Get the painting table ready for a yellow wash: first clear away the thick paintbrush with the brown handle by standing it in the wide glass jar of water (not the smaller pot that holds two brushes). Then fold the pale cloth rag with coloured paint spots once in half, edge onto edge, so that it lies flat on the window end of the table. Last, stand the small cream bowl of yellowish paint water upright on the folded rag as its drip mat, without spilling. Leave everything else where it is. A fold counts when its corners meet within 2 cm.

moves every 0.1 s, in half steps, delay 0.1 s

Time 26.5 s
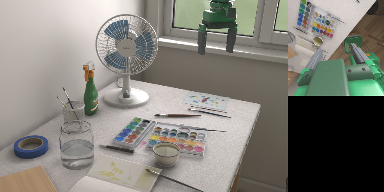C523 R557578520499600500595501532094e606483482

hold
R500504504500496500500
R498512512500492500500
R498528526500484500500
R497542538500474500460
R497550546500468500460
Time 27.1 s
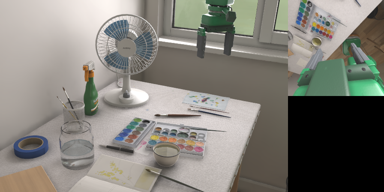C523 R556583524499600500591501541088e605485485

R497554550500466500460
R495554550500466500500
R495554552502466500500
R495554552502466502500
R495554552502464502500
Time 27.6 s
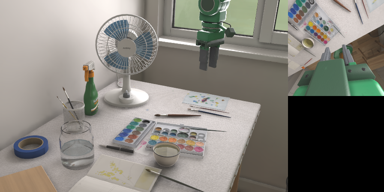C523 R555598538500600499573500568041e601495500

R495554552502464500500
R495554550500466500500
R495554550500466500500
R495554550502464500500
R495556552502464502500
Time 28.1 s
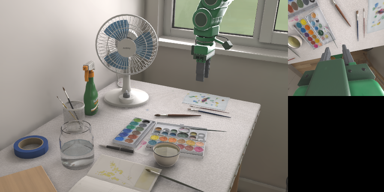C523 R554613552500600499547501588041e597507514

R495554552502466502500
R495552552502466502500
R495556552502466500500
R495556550502466500500
R495550548502466500500
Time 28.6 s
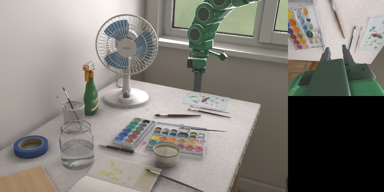C523 R553628565500600499519501598041e593522526

R495542540500472500500
R496528526500482500500
R498514516502490502500
hold
hold
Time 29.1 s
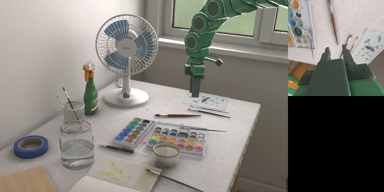C523 R552638574500600500497500600041e589532533

R500500500500500500481
R500510500
R502526502
R504550504
R504570504
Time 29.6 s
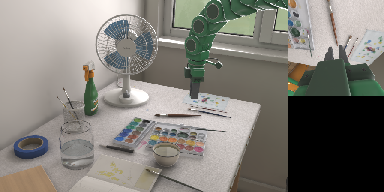C523 R553642575500600500497500600022e589534533

R502576502
R500570504
R502552502
R502532498
R500514498
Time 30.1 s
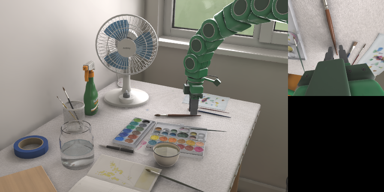C523 R553660575500600499497501600022e586546538

hold
hold
hold
R500506500
R500510500500500500478
hold
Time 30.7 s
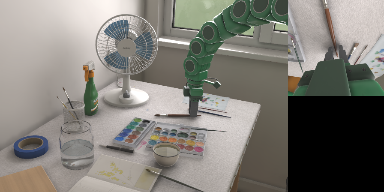C523 R553661575500600500497500600022e586548538

hold
hold
R500498498
R500488492498502498500
R496474484496508498500
R490452468492514496500
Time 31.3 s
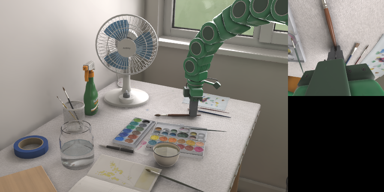C523 R553661575500600499497501600007e585548537

R485436450488520494500
R475436432482526494500
R465440422480530492500
R457448413478532490500
R451456411478532492500
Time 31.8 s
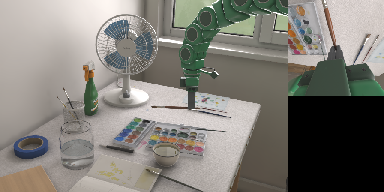C523 R548646560504599487518512598007e582537531

R449462415480532492500
R447464415480532492500
R441464415480532492500
R441462415478532492500
R437462419480532494500e472506474
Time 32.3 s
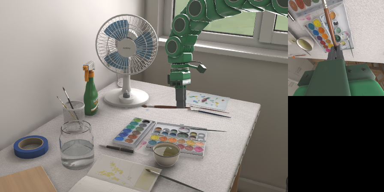C523 R533635536505595468548526584007e574534522

R435460421480532494500
R435462425480532492500
R433460429478532492500
R429460433480534494500
R429462433480532492500
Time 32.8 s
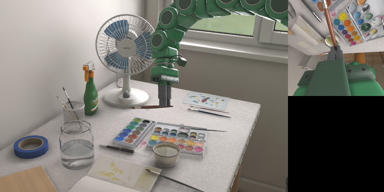C523 R516625515499587450572535560007e566535515

R427462435480532492500
R427462443480532494500
R427460445480532494500
R425460447480532494500
R423460451480532494500
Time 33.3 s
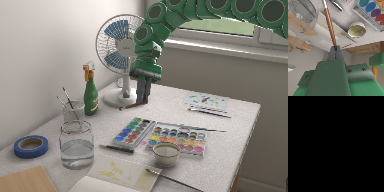C523 R498615500490578438588537531007e558538509

R423464455480534494500e476524478
R425466459480534492500
R423464463480532494500
R422464465480532494500
R424466467480534494500
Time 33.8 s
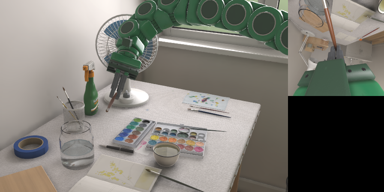C523 R474603486473566429595531494007e550544503

R424468471482534494500
R424470475482534494500
R426472479480534494500
R428472481480532494500
R428472485482534494500
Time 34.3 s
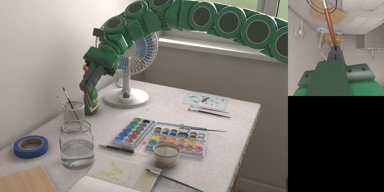C523 R454595478456555429590520460007e544547498

R430474489482534494500
R432476491482534494500
R438478493482532494500
R454484495486524496500
R470492498492516498500
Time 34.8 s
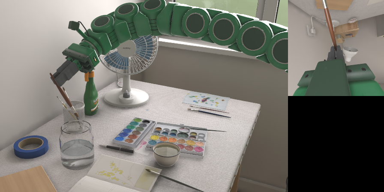C523 R435588474440547435575504434007e538550493

R486496500496510498500
hold
hold
hold
R500510502
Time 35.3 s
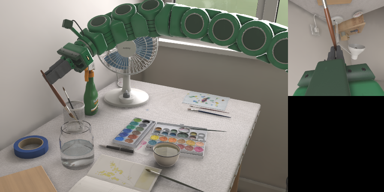C523 R431587474436545438569499428007e538550492

R502522502e498516496
R504542504
R506560506
R512576512
R516586516
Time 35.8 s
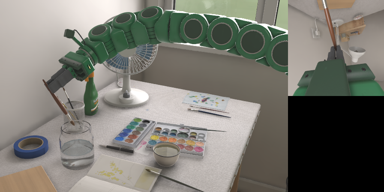C523 R432596475436545438569500428007e537554492

R520590518
R522584518
R518568518e504542508
R512554512
R508538508
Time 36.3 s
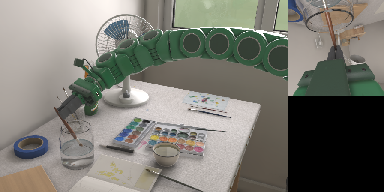C523 R437618480436545438569500428007e538566495

R506520506500500500520
R504510502
hold
hold
hold
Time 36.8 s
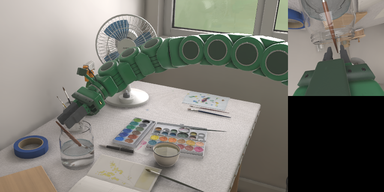C523 R438624481436545438569500428027e539570496

hold
R506490506504498500500
R514480514506498496500
R530466526510498492500
R543454541514496490500
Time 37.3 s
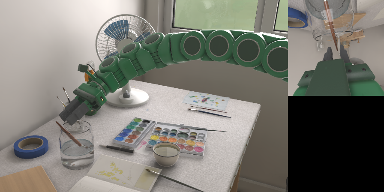C523 R440621483437549439570501428027e540567497

R559456553516494488500
R571468563518492486500
R579482567518492486500
R583500569518494486500
R585508569516494488500e546466533
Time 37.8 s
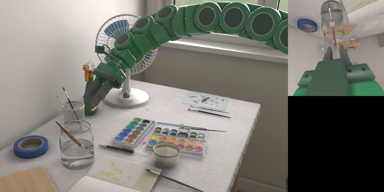C523 R459613499446564445574504433027e550548505

R585512569516494488500
R583514569516494486500
R585512571516494486500
R583512573518494488500
R581512573518494488500
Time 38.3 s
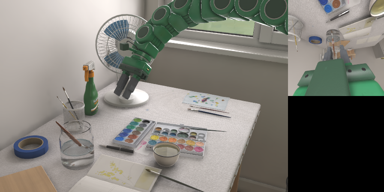C523 R482616518457577454577506437027e563539514

R581514573516494486500
R579514577516494486500
R575514581516494488500
R573512581516494488500
R571512583516494486500
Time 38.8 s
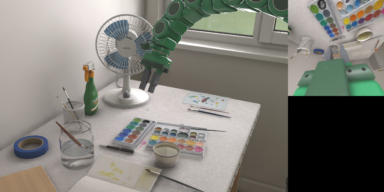C523 R504619539467588465581507442027e573533523

R569512585518494486500
R567512585518494488500
R565512587516494488500
R563512589516494488500
R561510591518494488500
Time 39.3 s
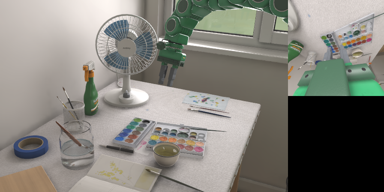C523 R523622562480595478585506448027e579533531

R559510593518496488500e506520524
R557510593516496488500
R555510593516494488500
R555508597518494488500
R551510595518494488500
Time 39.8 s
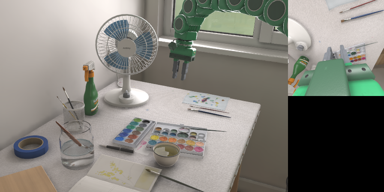C523 R539625588491599492588504453027e581538539

R551508597518496488500
R551510595518496488500
R549510595516494488500
R545508589516494490500
R539508579516496492500
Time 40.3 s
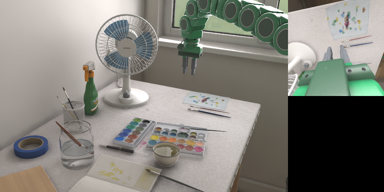C523 R553627614502600507591501458027e582549549

R527506556510496494500
R515502536508498496500
R508504516
hold
hold
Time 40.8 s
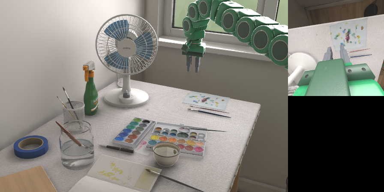C523 R559628625506599514592500460027e583558554

hold
hold
R500512500
R498528502
R496552506
R496574510
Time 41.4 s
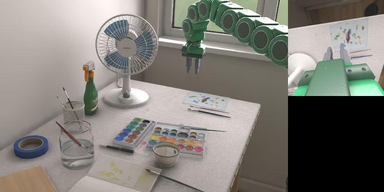C523 R558631626506599514592500460027e583560555

R496590512
R494598512
R496590510
R498570508
R500552502
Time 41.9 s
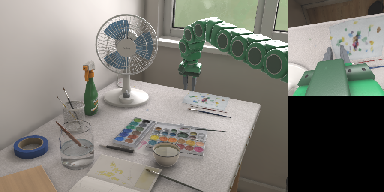C523 R557655629506599514592500460027e581578558

R500532500
R500512500
hold
hold
R502504498
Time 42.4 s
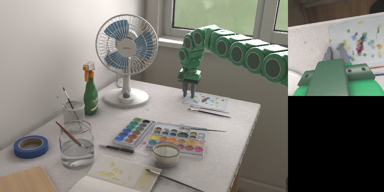C523 R557662629506599514592500460027e581583559

R504504498500500500493
R506504496
R510504496500500498490
R510504496500500498492
R508504496498500498491
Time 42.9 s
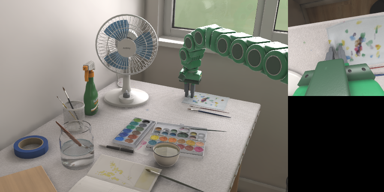C523 R558662628506599515592501460017e581581558

R506504496
R506504496500500500497
R506504496
R502504498500500500505
R502504500500500498495
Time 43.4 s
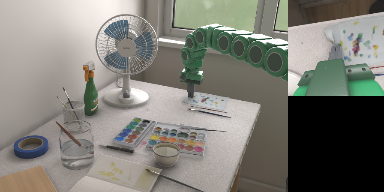C523 R559662628506599514591501460002e582578558

hold
hold
hold
R502496500
R506484498
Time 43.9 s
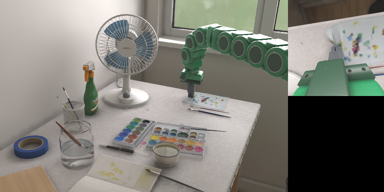C523 R560662628506599514591500459002e582579558

R510464496
R518442492500500502500
R528438486500500502500e522432482
R538444485502500504500e530430478
R540454483502500506500
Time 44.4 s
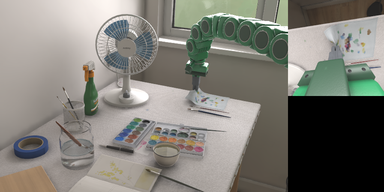C523 R565650625504599515592502460002e586566556

R540470483504500510500
R540480483506500514500
R538482485508500516500
R542492485508500520500
R540498483510500526500
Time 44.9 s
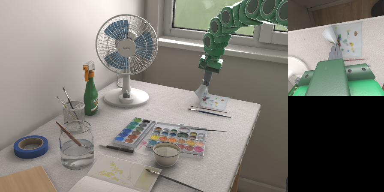C523 R576643621492597521590516460002e602548552

R540504481512500530500
R538512481514500532500
R538516483514500534500
R538524483514500534500
R534532486514500532500
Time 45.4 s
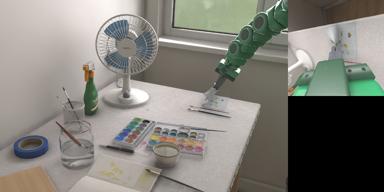C523 R587646616465588533582545464002e633543550

R528548488512500528500e592574487
R518552492508500518500e556570491
R504540498504500508500e514546498
R498526500500500502520e496522502
R500512500500500500500
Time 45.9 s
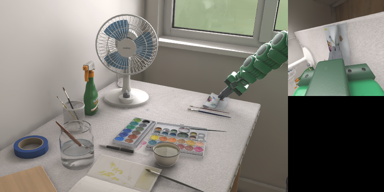C523 R591657614450578539572562468002e653559547

R500502500
hold
R500498502498500496500
R500498500496500492500
R500500498494500486509
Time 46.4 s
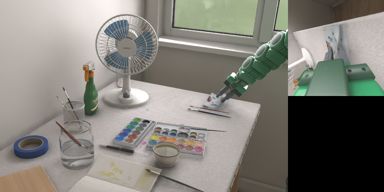C523 R591658614452579538573560468022e652559548

R502500498490500480500
R502498500488500474517
R502500502486500470500
R502502502486500468500
R502506498484500466500
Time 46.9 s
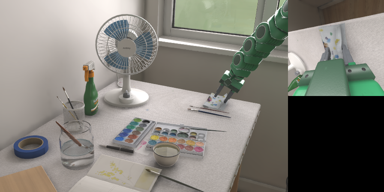C523 R591658614472591530584538463040e635548554

R506506496486500466500
R516504494488500470500
R532504486488500474500
R548506477488500478500
R554496475492500484500
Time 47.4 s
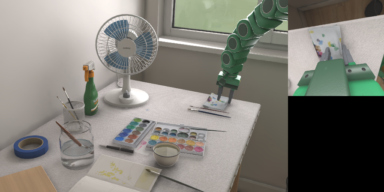C523 R596660611498598518591509460040e617546555

R540470475494500488500
R518440480496500492540
R492416494498500496540
R474404504500500500539
R468410508
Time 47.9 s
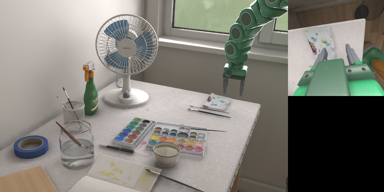C523 R602646607506599515592500460069e618536551

R470426510
R480450508
R486470506
R494488502
R498496500
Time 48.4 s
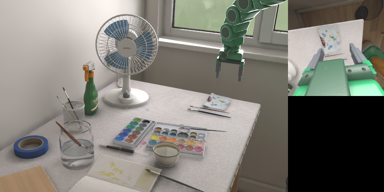C523 R596631609506599515592500460086e615527548

hold
hold
R494502488
R484504474498500500500
R471504454e486492478
R457506435498500500500e478488466
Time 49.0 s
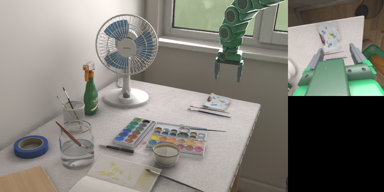C523 R593632605506599514592500460086e614526546

R445506421498500502500
R441510413496500502500
R441512409
R441510411496500502500
R441510409494500502500
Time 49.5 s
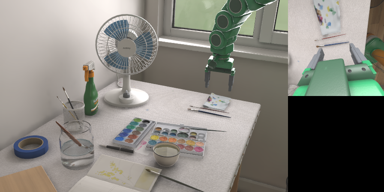C523 R578634582505599512592500460086e604523534

R439508411
R439508411496500502500
R439512409494500502500
R439512409494500502500
R439510409496500502500
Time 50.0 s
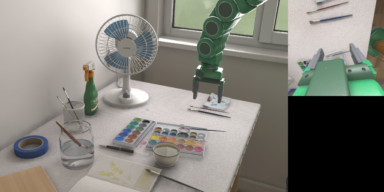C523 R561637557504600508592500460086e591521519

R439510411496500502500
R439510411496500504508
R439512409494500504500
R439512409e459506451
R439510409496500502500
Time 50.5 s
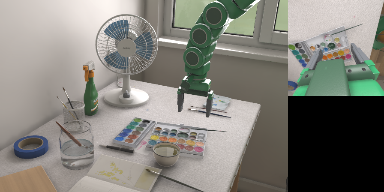C523 R546640534502600505592500460094e578521503

R439510409496500502500
R439512411496500502500
R441512411496500502500
R445510415494500502500
R449510425
